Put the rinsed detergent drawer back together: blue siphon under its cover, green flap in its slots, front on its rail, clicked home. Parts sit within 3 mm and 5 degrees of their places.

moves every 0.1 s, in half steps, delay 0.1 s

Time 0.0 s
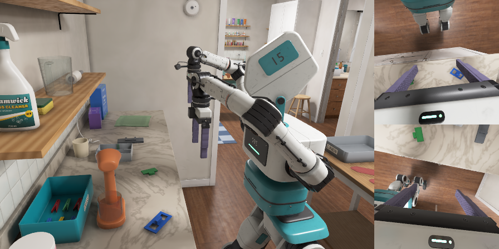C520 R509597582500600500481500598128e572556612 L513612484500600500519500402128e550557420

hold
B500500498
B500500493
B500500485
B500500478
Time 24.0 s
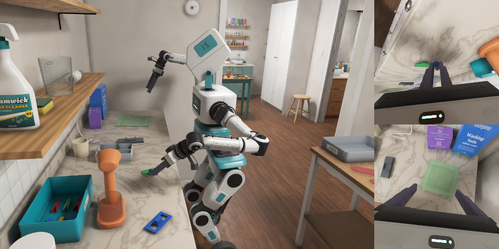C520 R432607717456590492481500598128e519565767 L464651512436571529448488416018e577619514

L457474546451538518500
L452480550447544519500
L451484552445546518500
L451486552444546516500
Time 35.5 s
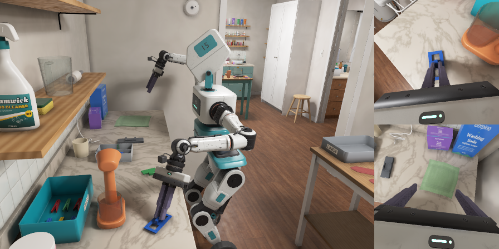C520 R432607717456590492481500598128e519565767 L477663445473584453413500550011e563611510

L500480500
L500456500
L500430500
L500412500
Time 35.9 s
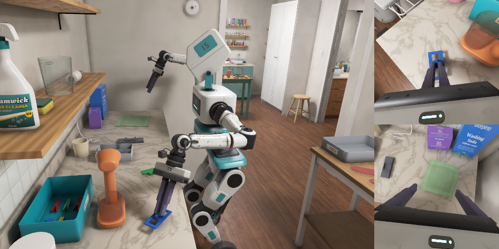C520 R432607717456590492481500598128e519565767 L477653445473584453413500550011e562610510

L500408500
L500422500
L499448498
L499472498
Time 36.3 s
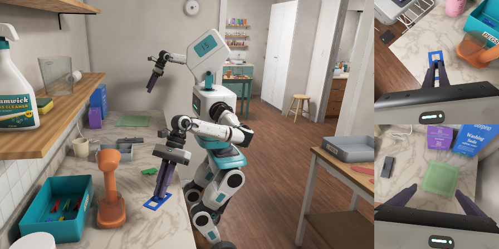C520 R432607717456590492481500598128e519565767 L477637445473584453413500550011e558607509

hold
L500498500
hold
hold
R500496500 L500496500
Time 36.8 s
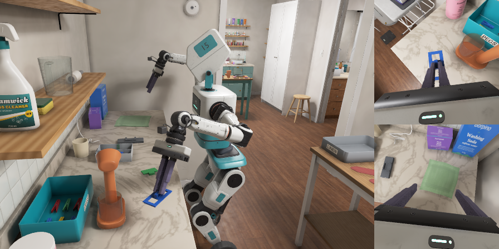C520 R432607717456590492481500598128e519565767 L477636445473584453413500550011e557606509

R500484500e500484500 L500484500e500482500
R500466500e500466500 L500466500e500464500
R500454500e500456500 L498454501e498456501
R500448500e501454497 L500448500e496456500
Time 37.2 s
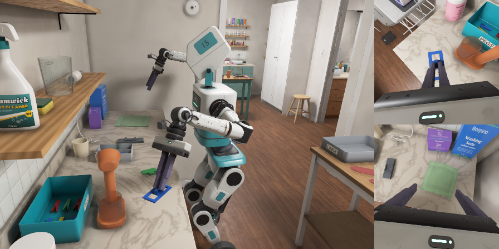C520 R432600717456589491481500598128e519558767 L477629445473584453413500550011e557600509

R500452500e501456497 L500454500e498458501
R500460500e500460500 L500460500e500460500
R500464500e501462502 L500464500e502460499
R500468500e501464502 L500466500e503462501
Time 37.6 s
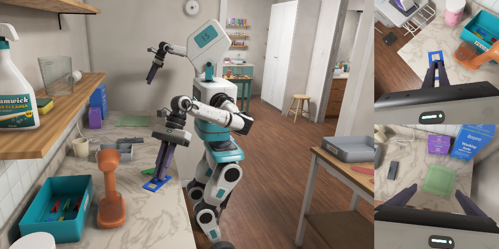C520 R432591716456590491481500598128e519549767 L477619445473584453413500550011e557591509

R500478500e500470504 L500478500e504468500
hold
L500500500
hold
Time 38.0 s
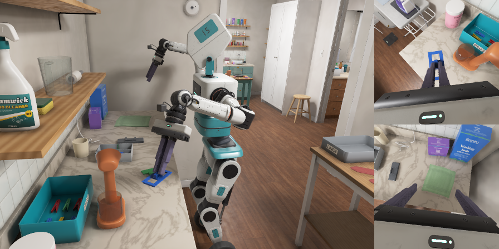C520 R432588717456590492481500598128e519545767 L477617445473584453413500550011e557587509

hold
hold
L495492509500502500500
L489482520500504500500
L480466539502508499500
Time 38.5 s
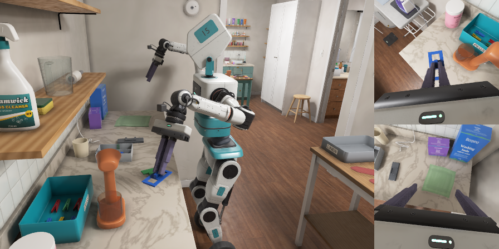C520 R432588716456590492481500598128e519545767 L476615446472584453414500550011e557587509

L472452556503512497500
L463442574503516497500
L458434582501518497500
L455434590502520499500
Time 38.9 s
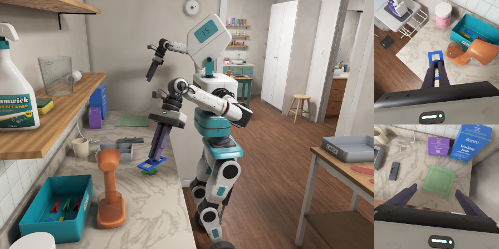C520 R432588716456590492481500598128e519545767 L470604460469585457419501559011e552582509

L452438594504522498500
L451446596504522498500
L448454600504522498500
L447466602502522499500e465466509
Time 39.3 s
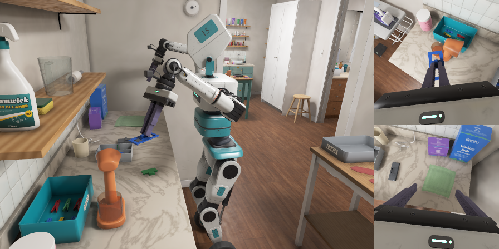C520 R432588716456590492481500598128e519545767 L459591481464586464430500571011e544576510

L446480605502524499500e469470509
L447494607502524499500e469478509
L447510607502524499500e467486508
L448526604501524502500e472494506
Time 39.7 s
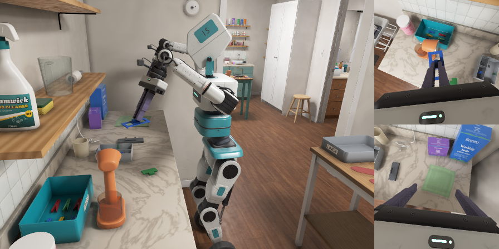C520 R432588717456590492481500598128e519545767 L448588504459586471443501582011e537571513

L449540602501524502500e474498505
L451552596501522502500
L451560592503522501500
L454568588501522502500
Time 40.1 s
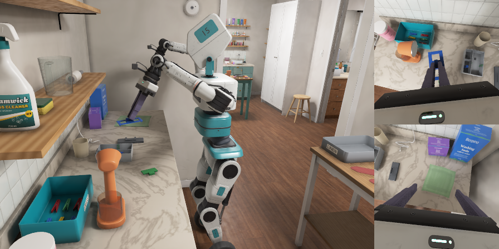C520 R432588717456590492481500598128e519545767 L437598526454586478458501591011e530571514

L459574584501520502500
L460578581502518504500
L461582579500518504500e468514508
L462584576499518503500e462512513
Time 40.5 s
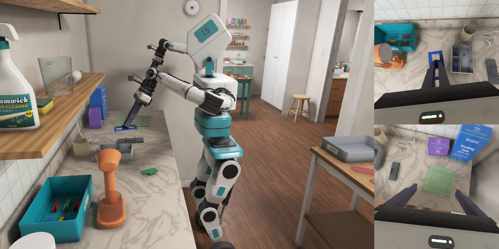C520 R432588716456590492481500598128e519545767 L428614545450585486472500596011e522574516

L464584575499518503500e458516514
L467582567499516503500e460520513
L472578554501512502500
L481566537501508502500
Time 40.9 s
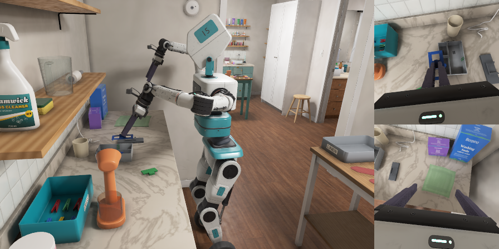C520 R432588717456590492481500598128e519545767 L421633561447584491484500599011e513578519

L490552522501506502500
L494532511
L497518503
L500508500
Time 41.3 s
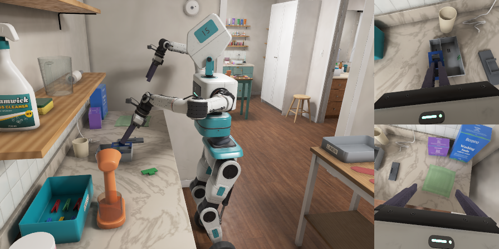C520 R432588716456590492481500598128e519545767 L418643565446584493487500599011e511582520

L502502499
hold
hold
hold
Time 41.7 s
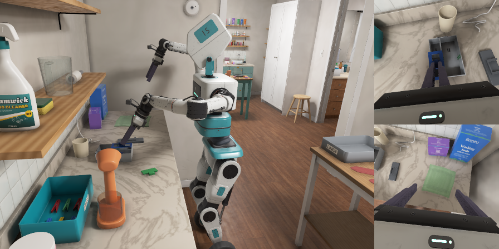C520 R432588716456590492481500598128e519545767 L419643565446584493487500599011e511582520

L497514499495500498500
L496528500489500494500
L496530502486500493500
L499522503489500496500
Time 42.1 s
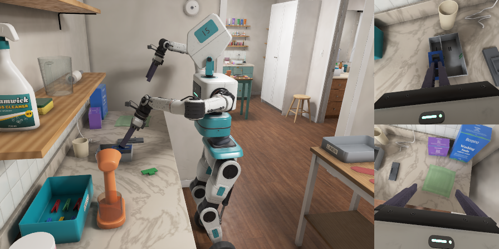C520 R432588716456590492481500598128e519545767 L418648565449585488487507599011e507582523

L500514500
L500508500499500498500
R500500500 L496504502
L494502505
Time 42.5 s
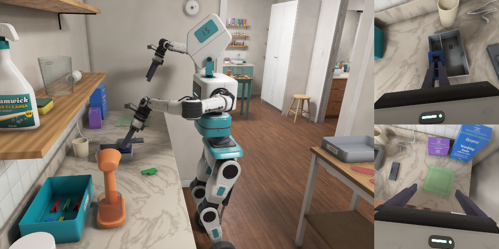C520 R432588716456590492481500598128e519545767 L418650565450586486487509599011e505583524

L496502502506500504500
L499502498510500507500
L501504497510500509500
L502506499510500507500
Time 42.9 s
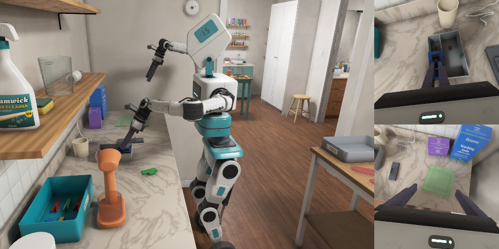C520 R432588716456590492481500598128e519545767 L417651565447584490487503599011e508584522

L502514499507500501500
L502522499503500497500
L502526499500500496500
L503534501501500493500
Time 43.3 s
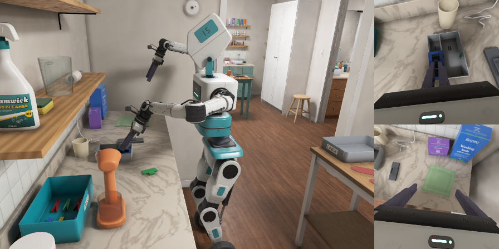C520 R433588717456589491481500598128e519545767 L417652565446584493487500599011e509586521

L503534501
hold
L502522499500500496500
L502510499499500498500e502492499
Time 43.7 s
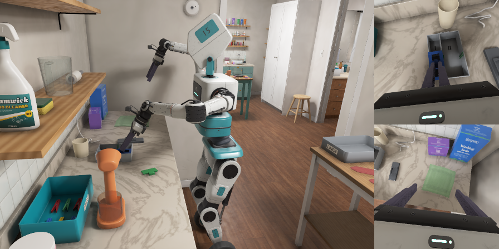C520 R432588717456589491481500598128e519545767 L417652565446584493487500599011e509586521

L502500499e502492499
L500492500500500500500e502494499
L500488500
L498488501
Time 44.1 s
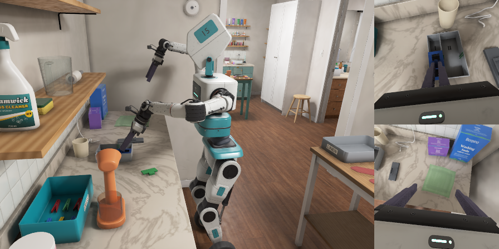C520 R432588716456590492481500598128e519545767 L417651565446584493487500599011e509584521

L498492501
hold
hold
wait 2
L500504500
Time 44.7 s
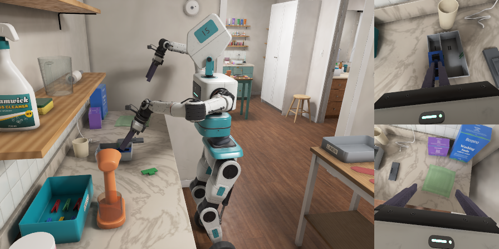C520 R432588717456590492481500598128e519545767 L417651565446584493487500599011e509584521

L500510500501500502517
L500510500
hold
hold
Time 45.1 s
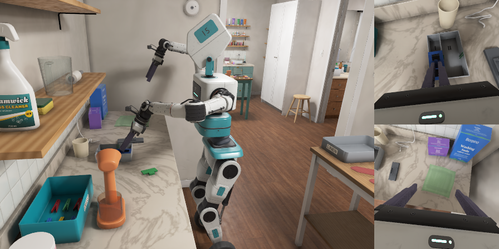C520 R432588716456590492481500598128e519545767 L417652565446584493487500599011e509585521

hold
hold
L502498499
L502490499
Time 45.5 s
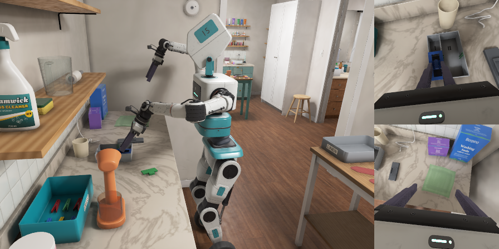C520 R432588717456590492481500598128e519545767 L417652565445584493487500599028e510585520

L502480499
L508472494508494499500
L516466486517484499524
L526468475531472497500
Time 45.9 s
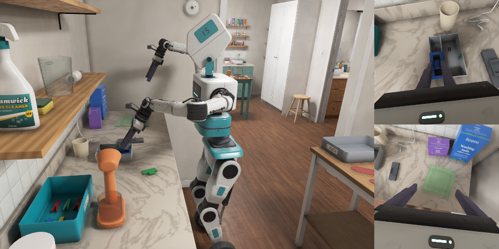C520 R432588717456590491481500598128e519545767 L419646564446584496482493598028e513583519

L538478468543464494500
L546490460550456493500
L551498458552452490500
L551500458555450486500
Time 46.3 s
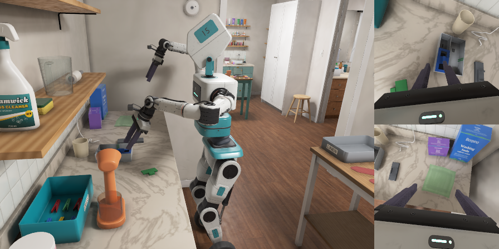C520 R432588717456590491481500598128e519545767 L429643556450586510451463579052e528586512

L551500458554450485500
L552504455553450481500
L552504455553450476500
L551506458551450473500
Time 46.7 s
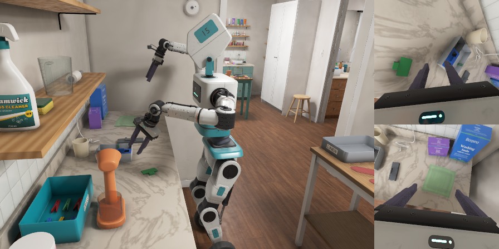C520 R432588717456590491481500598128e519545767 L440643546456585527422448535052e543589509

L551508458548452470500
L553510457547452468500
L553510457548452465500
L551512458545454463500
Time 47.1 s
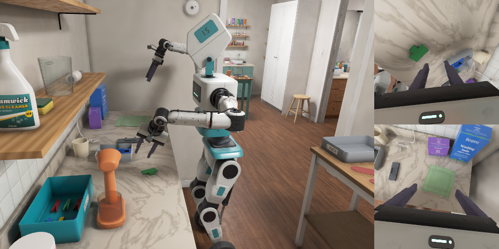C520 R432588717456590491481500598128e519545767 L451645536463582544407466485052e551590509

L547516459540458462500
L540524467532466468500
L531532475524476476500
L518538486513486485500
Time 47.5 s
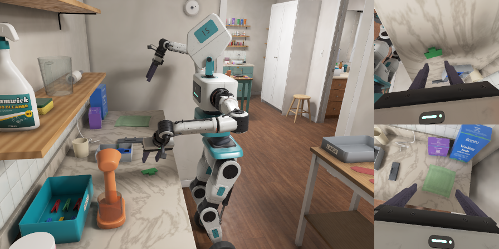C520 R432588717456590491481500598128e519545767 L460650528469578555410496456052e553591509

L506540495506494493500
L502532499
L500520500
L500510500
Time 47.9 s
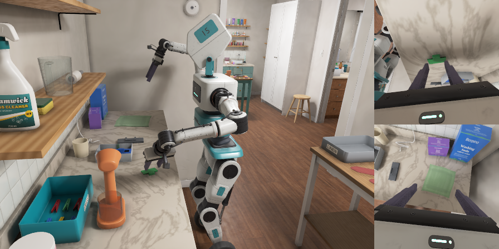C520 R432588717456590492481500598128e519545767 L461657528470577557412500453052e553592509

hold
hold
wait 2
L498506501
L496514502
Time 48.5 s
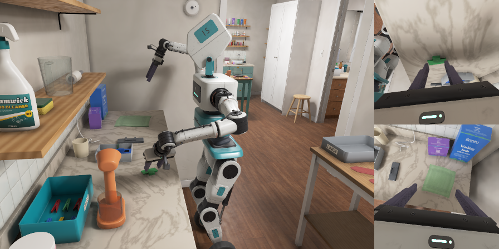C520 R432588717456590492481500598128e519545767 L461658528470577556412500453052e552592509

L495522502
L495526504
L498526505
L498524505
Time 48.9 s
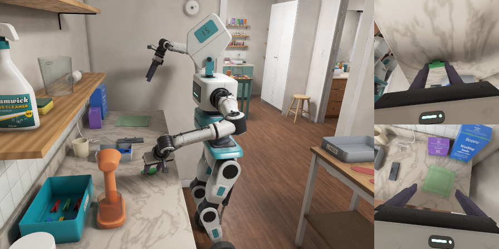C520 R432588717456590492481500598128e519545767 L460663529470577556412500453052e551593509

L499518503
L499512503
hold
hold
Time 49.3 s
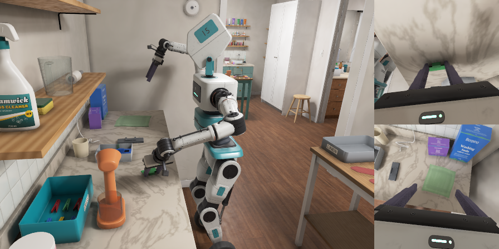C520 R432588717456590492481500598128e519545767 L460665529470577556412500453052e550594509

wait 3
L497502503
L496500506
hold
L497500503501500502460
L499500503501498502460
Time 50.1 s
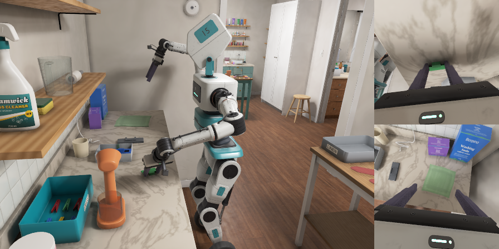C520 R432588717456590492481500598128e519545767 L459665530470577556412500453052e550594509

L500500500500498500460
L500500500500500500460
L499500498500500500473
hold
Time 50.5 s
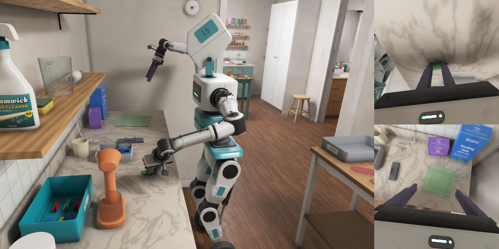C520 R432588717456590492481500598128e519545767 L459665530469577556412500453027e550594509

L500498500
L500490500
L500478500
L498460501498502501500
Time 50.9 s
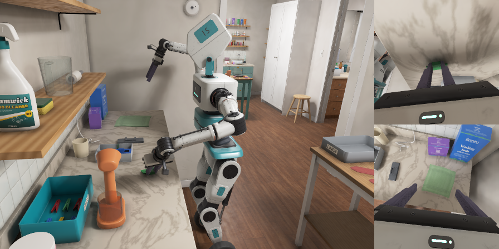C520 R432588717456590492481500598128e519545767 L459663530469577556412500452027e551593509

L495444504497504503500
L487434515491510510500
L476428524483518521500
L462432537474526529500
